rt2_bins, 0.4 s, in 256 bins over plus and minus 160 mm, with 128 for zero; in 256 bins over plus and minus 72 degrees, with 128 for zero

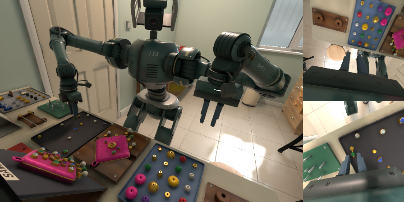R 397 -205 39, 1 0 -100, 11 99 0, 21. L 333 385 210, -1 -1 -100, 7 -100 1, 20. Base. Camera 740 411 451, -78 -43 -46, -51 86 7

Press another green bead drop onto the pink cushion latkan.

0 128 128 126 128 129 127 207 128 128 128 128 128 128 209 128 128 128
